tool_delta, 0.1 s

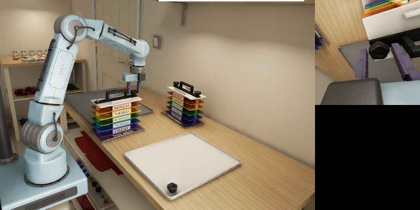R -78 356 1118, -1 100 -1, -82 -1 -57, 41. Base. Camera 546, 2 36 93, 100 -6 0

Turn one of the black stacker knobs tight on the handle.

R491503500501500445500
